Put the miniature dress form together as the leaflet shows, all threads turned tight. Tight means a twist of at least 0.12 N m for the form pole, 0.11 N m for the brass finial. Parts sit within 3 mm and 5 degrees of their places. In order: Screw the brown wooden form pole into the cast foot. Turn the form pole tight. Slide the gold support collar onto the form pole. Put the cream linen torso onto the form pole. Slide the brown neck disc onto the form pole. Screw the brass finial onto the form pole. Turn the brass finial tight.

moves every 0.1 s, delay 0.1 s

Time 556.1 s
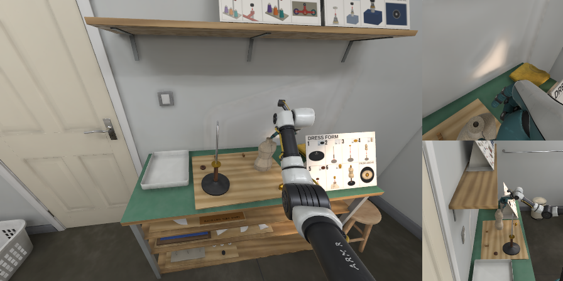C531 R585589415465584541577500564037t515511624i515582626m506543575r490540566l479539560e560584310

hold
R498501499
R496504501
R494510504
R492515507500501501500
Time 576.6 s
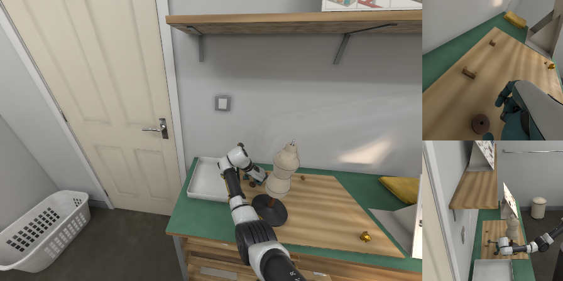C531 R555642382501599517599500490029t516517607i516577608m506544574r490540566l479539560e529610298

R500520503
R500517502
R500513501
R499508501
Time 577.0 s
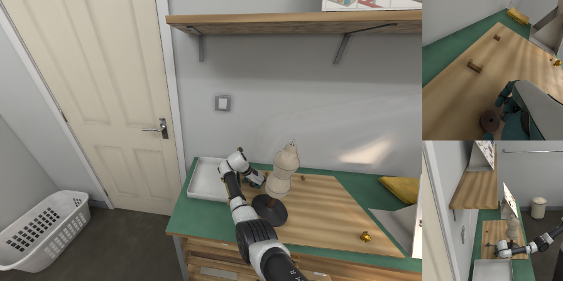C531 R556650384501599517599500490029t516517607i516577608m506544574r490540566l479539560e529609298

hold
R499500499
hold
Rt502511500i501489500
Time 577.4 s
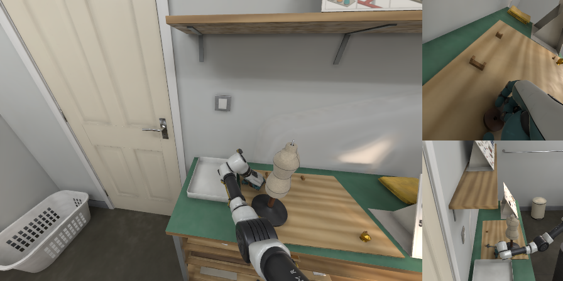C531 R556652385501599517599500490028t516517607i516577608m506544574r490540566l479539560e529609298

Rt500503499i500498499l500500499
Rt500506499i500496499m500500497r500500497l501500498
Rt500504499i500498499l501500497
Ri501496499m500500497r500500497
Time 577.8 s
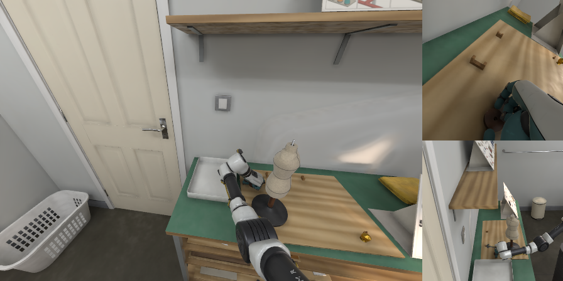C531 R556652385501599517599501490021t516522606i517572607m506544573r490540565l479539558e530609298

Rm500500497r500500497l501501497
Rt500504499i500497499m500500497r500500497
Rm500500497l501500498
Rt500504499m500500497r500500497l500500498
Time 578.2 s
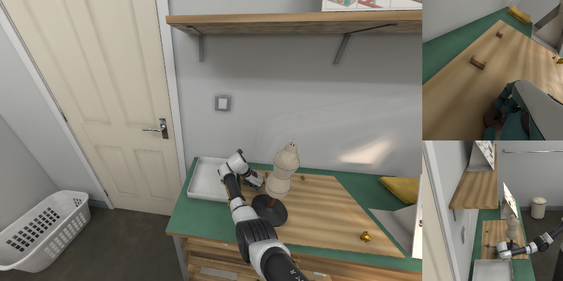C531 R556652385501599517599500490018t517524606i517570607m506544569r490540561l479540555e530609298

R500497499t500502500i500498500m500500497l500500498
R500493499i500499500r500501499l500501499
R500488499t500501500m500501500r500502500l500501500
R499480499i500498500m500500501l500501501
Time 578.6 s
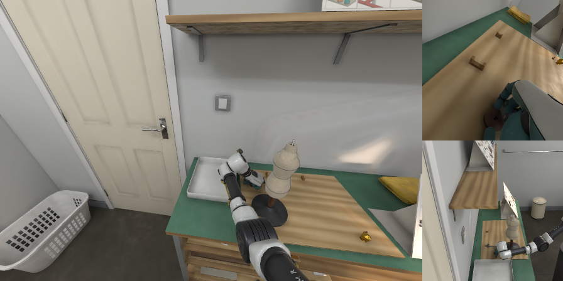C531 R556651384501599517599500489018t517524606i517570607m506544566r490540559l479540553e529609298

R498472500500499500500t500502500m500500502r500501501l500500501
R496464503499493501500
R495458507498486502500i500498499
R493458510498481503500
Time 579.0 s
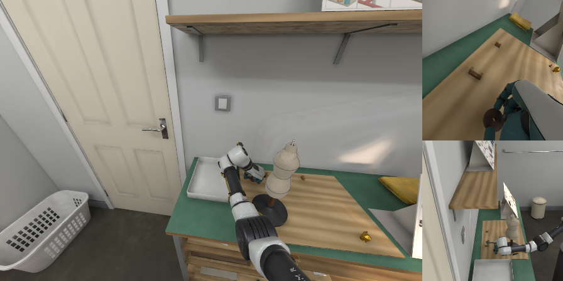C531 R555640386499599516600501496018t517524606i517570608m506544568r490541560l479540554e529608299

R491459511499477503500
R488460509499475502500
R486458507500474501500
R482455504500474500500
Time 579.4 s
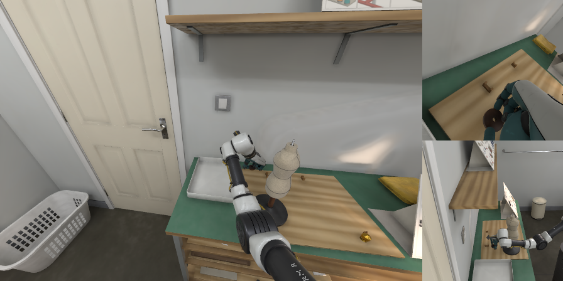C531 R551623390491599512596505528018t517524607i517570607m506544568r490542560l479540554e530605301

R478454501500475499500
R475451497501475500500
R474451494501475500500
R475449490501475500500
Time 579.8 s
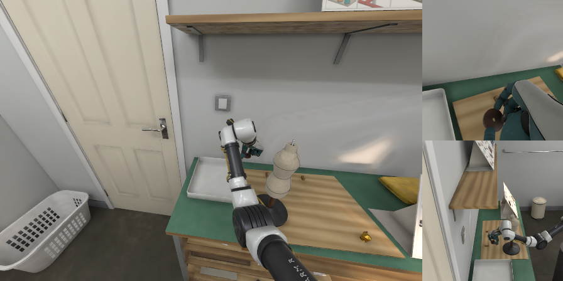C531 R542604390488599509579504561018t517524607i517570607m506544568r490542560l479540554e527601303

R476450486501475501500
R480454484502476501500
R484460484502479501500
R487466485502482500500
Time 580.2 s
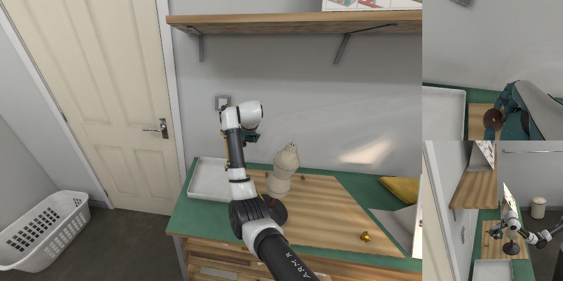C531 R533585385484599507554503584018t517524607i517570607m506544568r490542560l479540554e524595306

R490472487502486500500
R493480490501489500500
R495486492500493500500
R497492495500496500500
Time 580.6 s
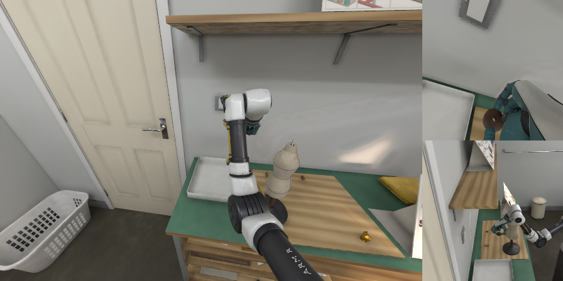C531 R529576381483598506537501593018t517524607i517570607m506544568r490542560l479540554e523591308

hold
hold
hold
R499496499
R499491498e501493499
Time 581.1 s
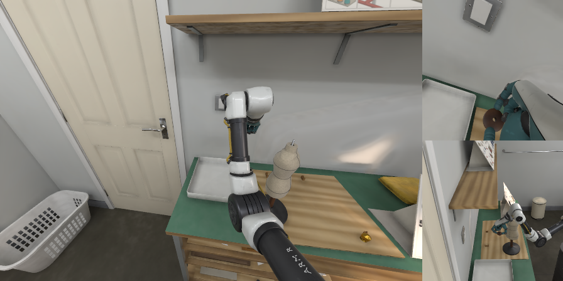C531 R529575380483598505535501594018t517524607i517570607m506544568r490542560l479540554e524590308

R499484498e501486498
R499477498501500500500e502479497
R499474498e502475497
R499471498e502472497
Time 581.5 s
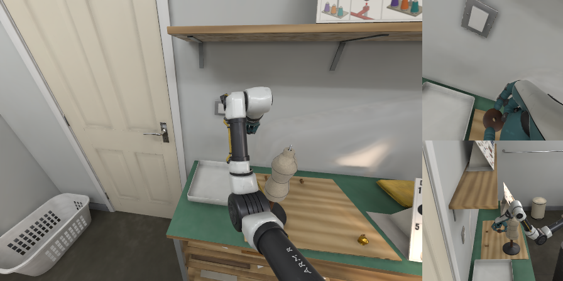C530 R529574381483598506535501594018t517524607i517570607m506544568r490542560l479540554e523590309

R499473499e502473497
R499477499e502476497
R499479499e502477497
R499478499e502477497
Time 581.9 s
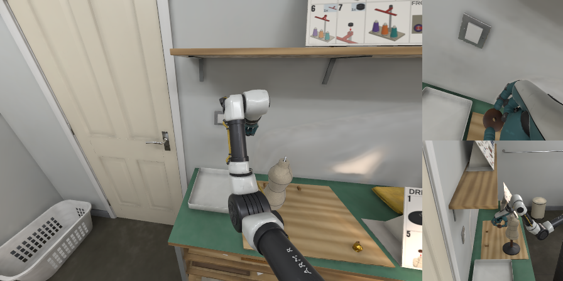C528 R528573385483598506535500594018t517524607i517570607m506544568r490542560l479540554e523590312

R499477499e502476497
R499477499e502477497
R499477499e501477498
R499479499e501478498
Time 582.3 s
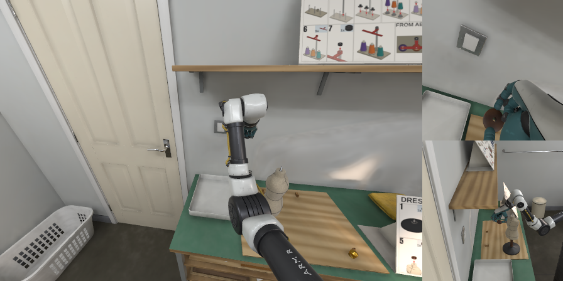C527 R528574387483598506535500594018t517524607i517570607m506544568r490542560l479540554e523589313

R499479499e501478498
R499477499e501476498
R499476498e501476499
R499478498e501478499
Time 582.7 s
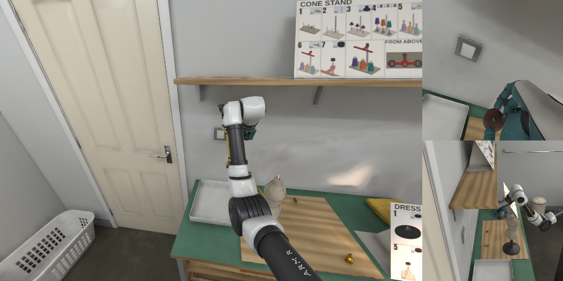C527 R527575389483598506535500594018t517524607i517570607m506544568r490542560l479540554e523590314

R499481499e501481498
R499487499e501486498
R499493499
hold
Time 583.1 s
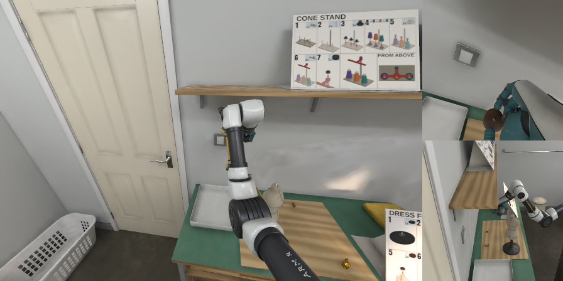C526 R527578390483598506535500594018t517524607i517570607m506544568r490542560l479540554e523591314

hold
hold
hold
hold
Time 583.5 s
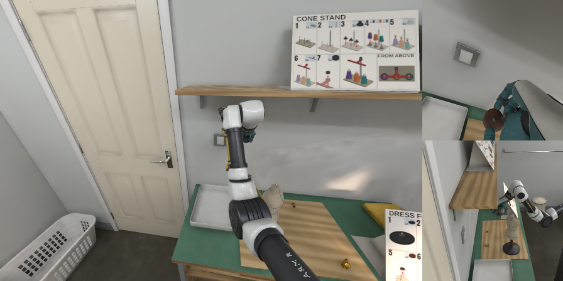C526 R527578390483598506535500594018t517524607i517570607m506544568r490542560l479540554e523591313

B499499500
B494495500
B487489500
R502497496500500500500 B479483499
B473478499
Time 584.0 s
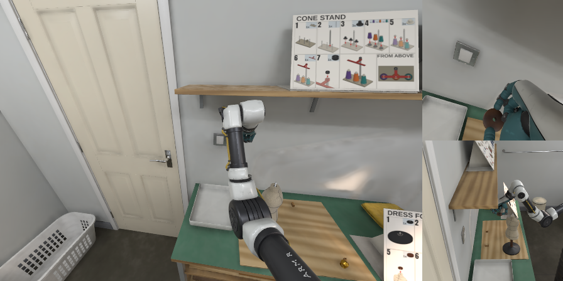C527 R528578389483598506535501594018t517524607i517570607m506544568r490542560l479540554e525591312

B469474499
B465472499
B463470498
B464471498
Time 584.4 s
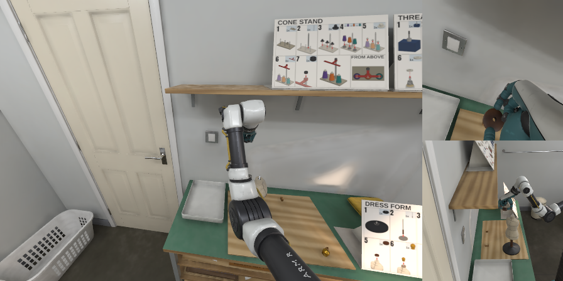C526 R527578389483598506535501594018t517524607i517570607m506544568r490542560l479540554e523591313

B466472499
B469475499
B474478499
B480483499
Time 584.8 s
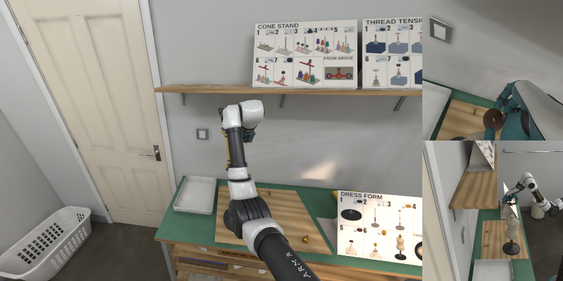C526 R527578390483598506535501594018t517524607i517570607m506544568r490542560l479540554e522590314

B487489500
hold
hold
hold
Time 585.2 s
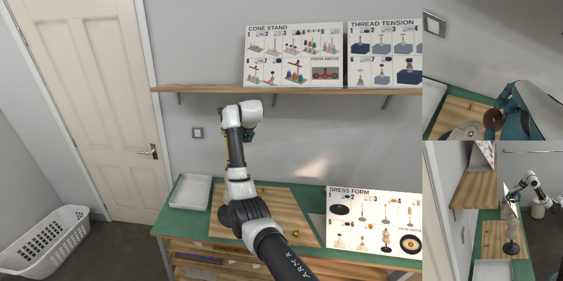C526 R526577390483598506535500594018t517524607i517570607m506544568r490542560l479540554e521590315

hold
hold
hold
hold
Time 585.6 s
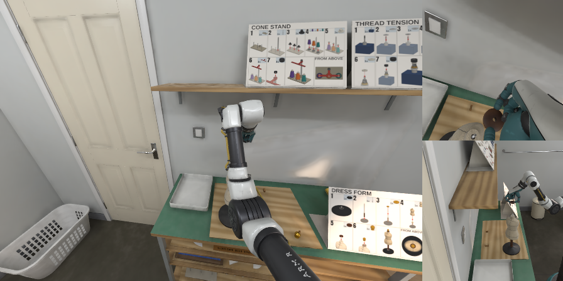C526 R527578390483598505535501594018t517524607i517570607m506544568r490542560l479540554e523590313

hold
hold
hold
hold
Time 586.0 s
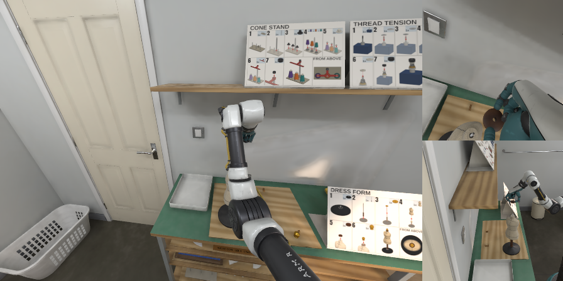C526 R527578390483598506535501594018t517524607i517570607m506544568r490542560l479540554e522590313

R499502498
R499508498
R499515498
R498520498
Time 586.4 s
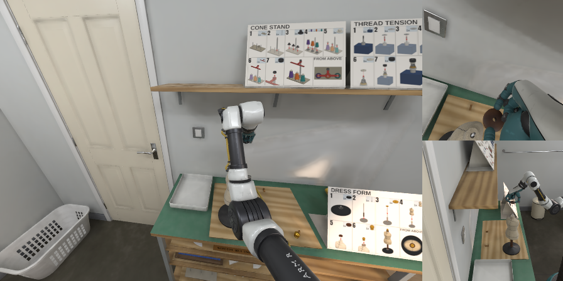C526 R527579390483598506535501594018t517524607i517570607m506544568r490542560l479540554e523592313

R497527497
R496531497
R497530497
R498525497501500499500
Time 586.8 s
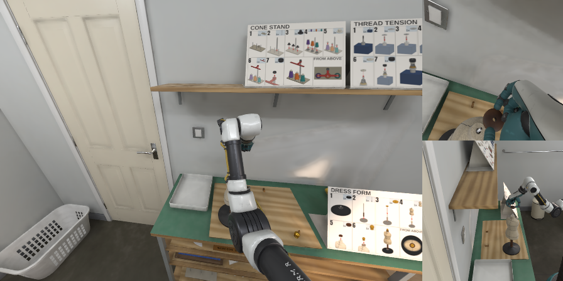C526 R526591389483598506535501594018t517524607i517570607m506544568r490542560l479540554e523600309

R499518498
R499512498
hold
hold
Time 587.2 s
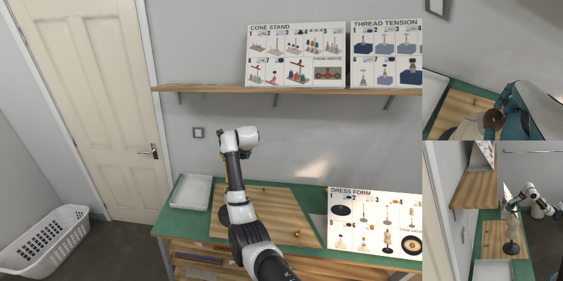C526 R526599389484598506535500594018t517524607i517570607m506544568r490542560l479540554e523606305

R499498499
hold
hold
R500501498500500502500
R500505498499500503500
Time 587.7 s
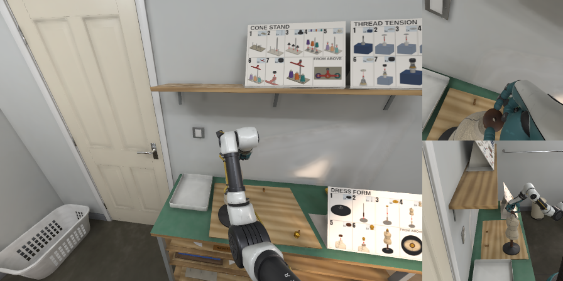C526 R526600389484598506535500594018t517524607i517570607m506544568r490542560l479540554e523606305

R500508498
R499508499
R499508499
R499508499
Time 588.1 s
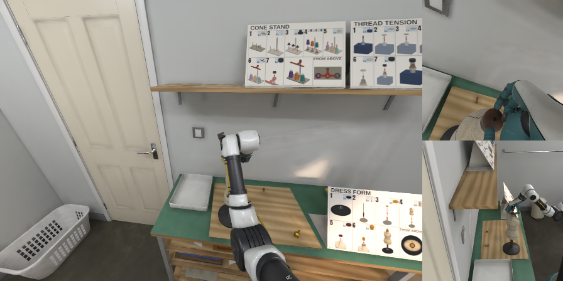C526 R526604389481598505535502594018t517524607i517570607m506544568r490542560l479540554e524608304

R499507498
R499506498
hold
hold
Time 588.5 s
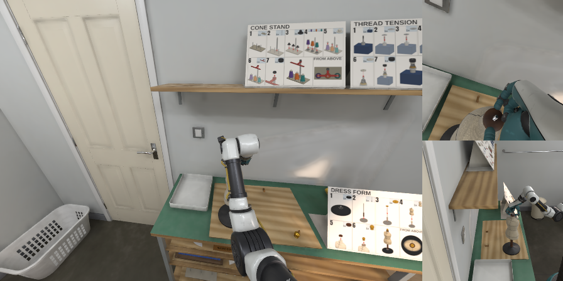C526 R526607389481598505535501594017t517525606i517570607m506544568r490542560l479540554e524610303

R499500499t500503499i500497500
hold
Rt500504499m500500499r499500499
Rt500502500i500498500
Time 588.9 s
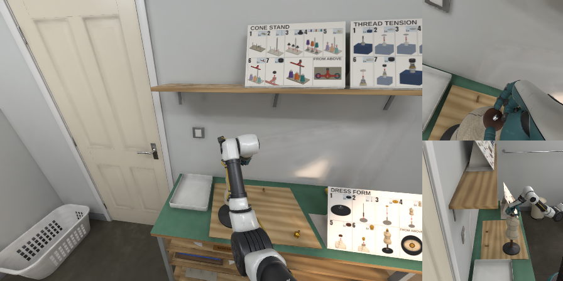C526 R526607389481598505535502594017t517525606i517570608m506544568r490542560l479540554e524610303

Rt500500501i500500499m500500501r501500500
Rt500497500i500502499m500500501r501500500
Rt499495501i499504499
Rt499494501i500505500
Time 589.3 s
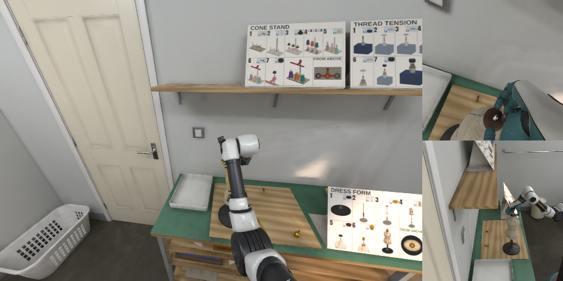C526 R526607389481598505535502594019t517523606i517571607m506544568r491541560l478540554e524610303

Rt499496500m500500501r499500502l500500501
Ri500502500m500500504r499499504l500500502
Rm500500505r499499505
R499495498t500498500i499502500r500499503l500500502
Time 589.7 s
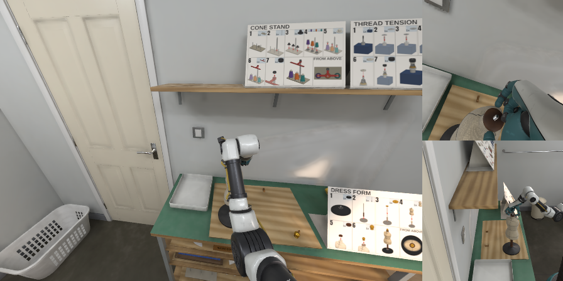C526 R526607389481598505535502594026t516519606i517576607m506544569r490541561l478540555e524611302

R500490498m500500503r500500502l500500502
R502481498r500500502
R504473498
R504472497l500500501
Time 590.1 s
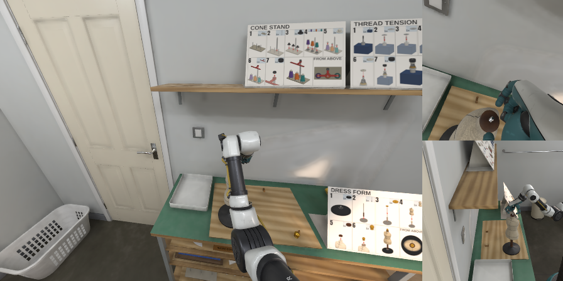C526 R527603389481598505535501594029t516517606i516577607m506544574r490540566l478540558e524609304

R503477497t500499500
R502486498
Rl501499501
R499497499
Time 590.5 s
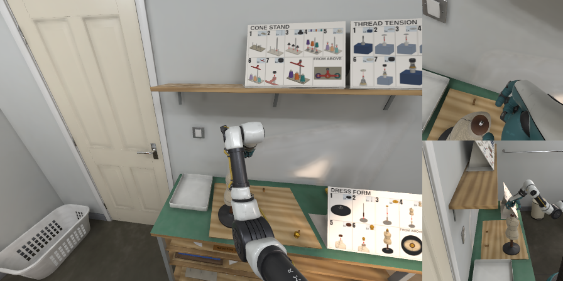C526 R529595388481598505535501594029t516517607i516578607m506544574r490540566l478540558e525604307

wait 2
R499498498
Rt501498504i500503506m500500504
Rt503491512i501512514m499504522
Rt499482516i503521516m499527543
Rt499477512i505523510m500552545
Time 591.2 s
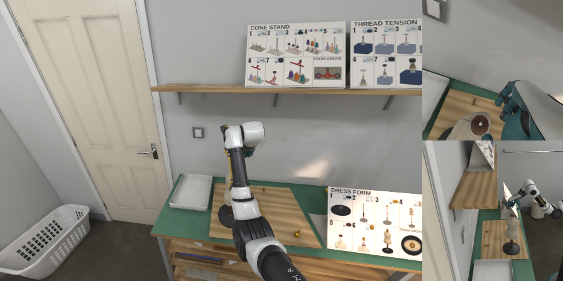C526 R529595388481598505535502594034t517514611i516582614m506543581r490540566l479539559e525604307

Rt499480505i505512504m501556528
Ri505503501m502539509
Rt499495500i504502500m501518500
hold
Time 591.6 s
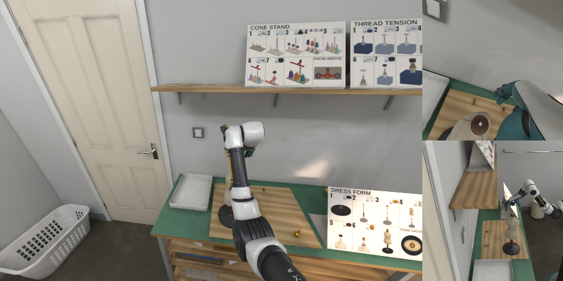C526 R529595388481598505535502594096t517489623i521603625m506600626r490540566l479539559e525604307

hold
R503500498500502500500
R509503497500505500500t500501500i500499500m500499500
R519507495499509500500
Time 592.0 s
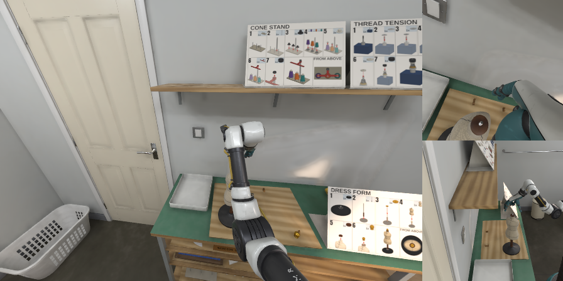C526 R529595388481598505535502594096t515488623i524606624m507606625r490540566l479539559e526604307

R528511493498513499500t500504501i500497501m500496500
R534513492498517499500
R536514490499518499500t500505501i500495501m500495500
R536515489500518499500t500504502m500499501r500500499
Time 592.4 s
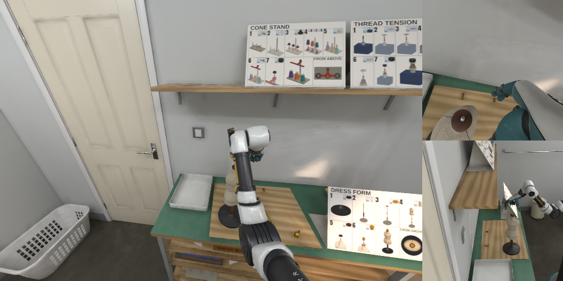C526 R540600386483598507551503586096t515491624i524603625m506603625r490540566l479539559e531608306

R536515488500519499500t500503501m500496500r500500499
R534515488500519499500t500503500i500497500m500496500r500500499
R533515488500519499500i500496500r500500501
R531516487501519499500i500496500m500495500r500500501
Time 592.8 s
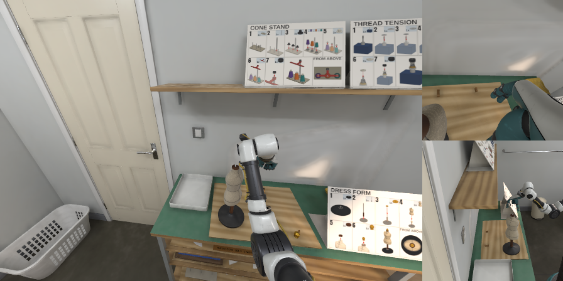C526 R555607382486598511572503569089t515495625i524599626m506599625r490540566l479539559e539613302

R530517487501519499500t500505499i500496499m500495500
R527520487502519500500t500501499i500496500m500495500
R525522487502519500500t500504500i500496500m500495500
R521527488503518501500t500505500i500496500m500496500
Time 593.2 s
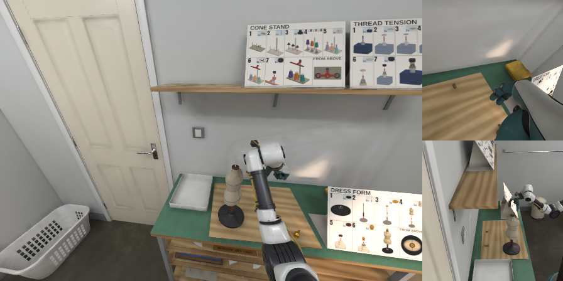C526 R568615378490598516588502547079t515499624i524593625m506593625r490540566l479539559e547618297

R518532489504518502500i500498500m500499500r500500499
R515536489504518503500t500503500i500497500m500497500
R513537488504518504500t500505500i500495500m500495500
R512536487503518503500
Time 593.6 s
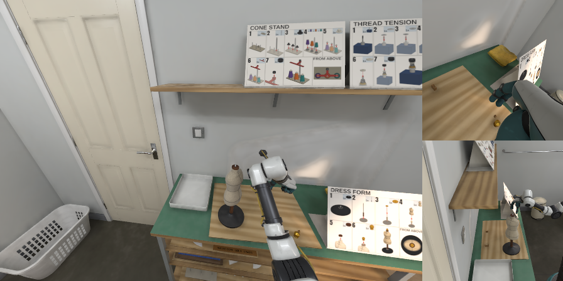C526 R576628374492597523597503523070t515504624i524589625m506590625r490540566l479539559e552625290

R513535486503518502500t500504500i500495500m500495500
R515534486504518501500t500504500i500495500m500495500
R516533484504519500500t500504500i500495500m500495500
R517530483504519499500t500504500i500495500m500495500
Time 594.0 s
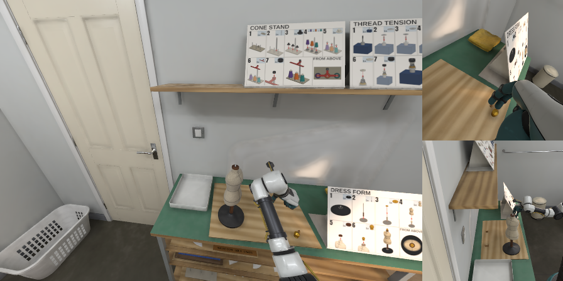C526 R582644369495595529600506497060t515509624i524583625m506583625r490540566l479539559e555629282

R518529482504518498500t500504500i500495500m500495500
R518528482504518498500t500504500i500495500m500495500
R518528481504518497500t500504500i500497500m500497500
R521530480504519495500t500504500
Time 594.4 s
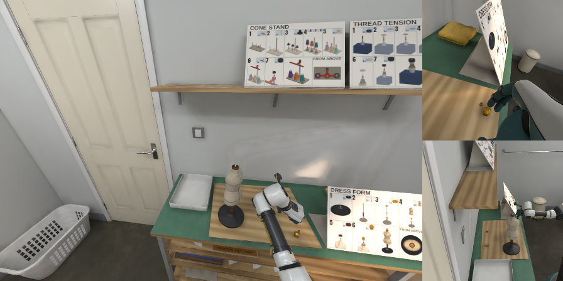C526 R590657363505594535596505471049t515513624i524577625m506577625r490540566l479539559e557632276

R523533479504519494500t500502500i500499500m500499500
R522534483504517495500t500506499i500496499m500497499r500500498l500500499
R519531489504512495500t500501500i500499500m500499500r500500501l500500501
R512523496503507497500t500501500i500501500m500501500r500500501
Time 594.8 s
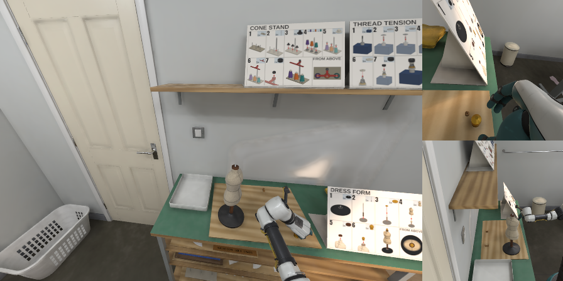C526 R600671355521591537585501447042t515517624i524574625m506575625r490540565l479539559e559634272

R506516499l500500501
R501506501
hold
hold
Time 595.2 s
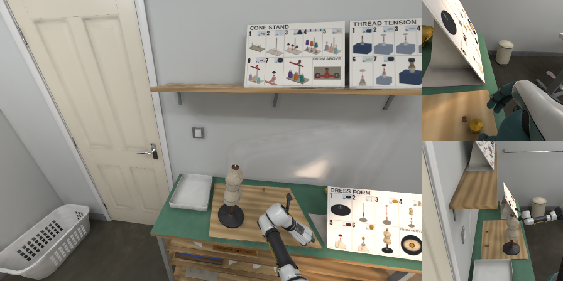C526 R604678354526589537582501442042t515518624i524575625m506575625r490540566l478539560e559634272

hold
R500498499
hold
R500498500
R500498500
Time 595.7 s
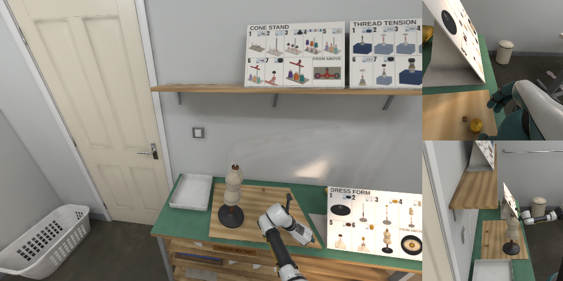C526 R604678354526589537582501442042t515518624i524575625m506576625r490540566l478539560e559634272

hold
hold
hold
R500501500
R501505502
